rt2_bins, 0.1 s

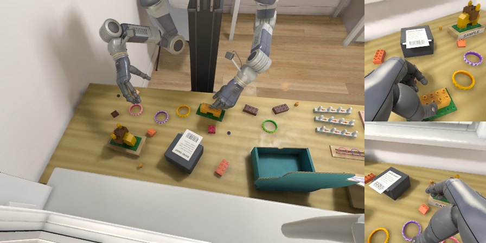R 352 -202 951, 6 57 -82, 99 -10 0, 96, tips 15 -12 123, 21 106 124, 4 106 125, -13 107 122, -28 104 102. L 311 82 851, -13 -53 -84, -97 24 0, 24, tips 16 -20 124, 15 -73 125, 7 -44 74, -10 -40 66, -22 -39 60. Base. Camera 796 74 1521, -48 -14 -87, -16 98 -7

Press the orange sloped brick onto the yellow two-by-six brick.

0 128 128 128 128 128 128 0 128 128 128 128 128 128 128 128 128 128 128 128 128 128 128 128 128 128 128 128 128 192 128 128 128 128 128 128 128 128 128 128 128 128 128 128 128 128 128 128
